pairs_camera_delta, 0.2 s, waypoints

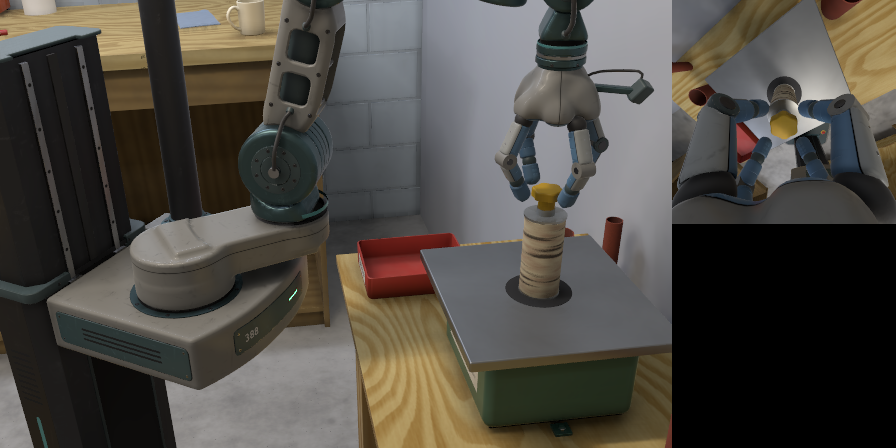R 281 -53 984, 4 89 45, -95 18 -27, 59, tips 0 -40 157, 39 0 157, 0 39 157, -39 0 157. Base. Camera 712, -4 -90 -44

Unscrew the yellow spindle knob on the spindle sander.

position x=+0 y=+6 z=+3 rotation rx=-0.4 ry=+0.3 rz=-0.2 grip=-13 thumb thumb_x=+0 thumb_y=+6 thumb_z=+0 index index_x=-8 index_y=+0 index_z=+0 middle middle_x=+0 middle_y=-8 middle_z=+0 ring ring_x=+8 ring_y=+0 ring_z=+0 | base forward=+0 left=+0 turn_left=+0.0
